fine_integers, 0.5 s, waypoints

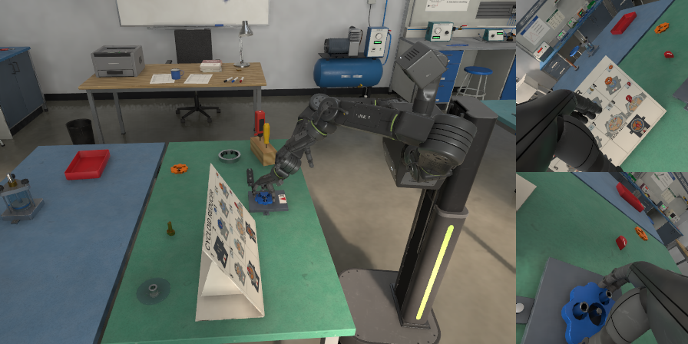R 588 0 26, 1 0 -100, 95 -32 1, 71, tips 13 -3 104, 20 78 105, 5 82 105, -8 35 47, -18 35 43. L 473 248 328, 0 0 -100, -100 0 0, 81, tips 13 10 103, 18 -89 104, 3 -90 105, -11 -90 102, -24 -88 86. Base. Camera 485 1182 854, 9 -85 -51, -99 -11 0
58794,43,2650,25436,18335,87,7081,1303,-334,10424,2029,7840,10544,503,8174,10499,-813,3534,4740,-1821,3465,4317,47255,24798,32845,22203,-22190,-8,8060,1264,1035,10330,1775,-8904,10425,334,-8954,10525,-1056,-9011,10210,-2365,-8788,8574,0,0,0

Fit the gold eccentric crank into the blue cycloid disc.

58784,5,2591,25445,18339,62,8037,1265,-1088,10301,1994,8722,10479,485,8994,10497,-813,3434,5240,-1821,3365,4717,47268,24792,32843,22215,-22193,-9,8060,1264,1035,10330,1775,-8904,10425,334,-8954,10525,-1056,-9011,10210,-2365,-8788,8574,0,0,0
